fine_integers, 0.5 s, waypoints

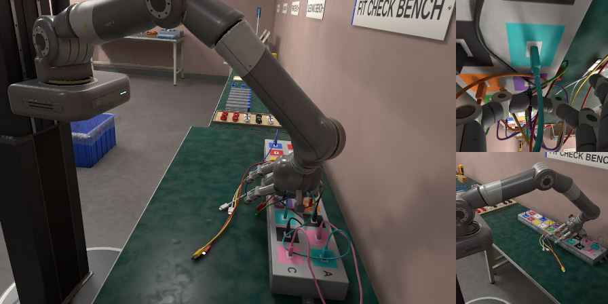R 672 9 829, -19 56 -81, -98 -20 10, 1, tips 0 -16 158, 30 94 176, 0 9 160, -30 94 176. Base. Camera 689 -799 1280, -20 90 -39, 97 24 6
67225,898,82862,-20770,17485,7654,106,0,-1569,15836,3034,9354,17624,0,867,15981,-3034,9417,17640,0,0,0

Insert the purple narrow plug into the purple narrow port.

67215,579,82404,-20134,17125,7865,0,0,-813,15371,3034,9454,17624,0,-233,15379,-3034,9407,17649,-1,2,1
